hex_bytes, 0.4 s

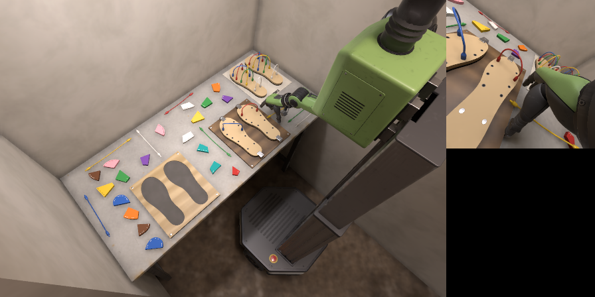R 235 1068 799, -1 100 0, -67 0 75, 71, tips 16 -12 123, 15 106 124, 6 43 74, -10 40 66. Base. Camera 1105, 1 87 49, 100 -1 0

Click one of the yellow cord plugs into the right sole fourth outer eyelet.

7AA79E74079D83F8687438038C78077FD72E817800800800800800800800800800
